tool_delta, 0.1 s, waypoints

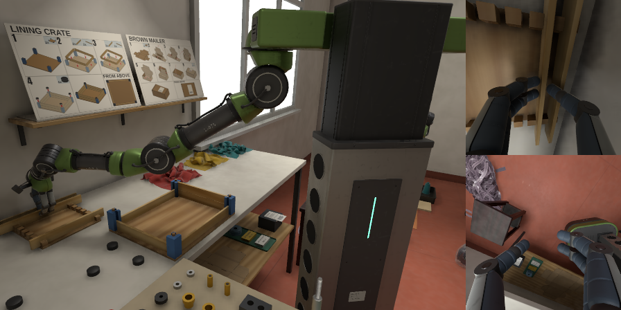R 745 424 1254, 0 100 8, 2 8 -100, 44, tips 0 -31 146, 12 30 146, -12 30 146. L -655 515 930, -16 98 10, -84 -19 51, 10, tips 0 14 145, 12 -13 146, -12 -14 146. Base. Camera 553, 1 31 95, 100 -2 0

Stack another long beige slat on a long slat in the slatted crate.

R500500500500500499501t500500500i500501500m500501500 L500500500501500501493t500496500i500502500m500505500 B500500500
